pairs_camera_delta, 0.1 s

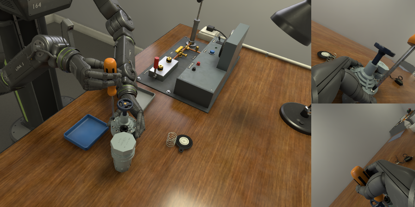R -94 -69 545, 97 12 20, 7 66 -75, 9, tips 14 29 103, 20 51 104, 6 50 104, -8 37 47, -18 34 43. L -94 73 646, -43 77 -47, -90 -36 24, 73, tips 11 3 104, 18 -88 105, 3 -78 106, -10 -77 103, -23 -77 90. Camera 566, 12 -73 -67

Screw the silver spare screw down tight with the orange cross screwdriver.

R: position x=+2 y=+2 z=-2 rotation rx=-1.4 ry=+11.7 rz=+10.0 grip=-9 thumb thumb_x=+0 thumb_y=+19 thumb_z=-8 index index_x=-2 index_y=-10 index_z=-3 middle middle_x=+0 middle_y=-4 middle_z=-2 ring ring_x=+0 ring_y=-1 ring_z=+0 little little_x=+0 little_y=+0 little_z=+0 | L: position x=+0 y=+1 z=+1 rotation rx=+0.3 ry=-0.4 rz=+0.3 grip=-17 thumb thumb_x=+3 thumb_y=-21 thumb_z=+1 index index_x=-3 index_y=+9 index_z=+2 middle middle_x=-1 middle_y=+14 middle_z=-2 ring ring_x=+0 ring_y=+1 ring_z=+1 little little_x=+0 little_y=+0 little_z=+0
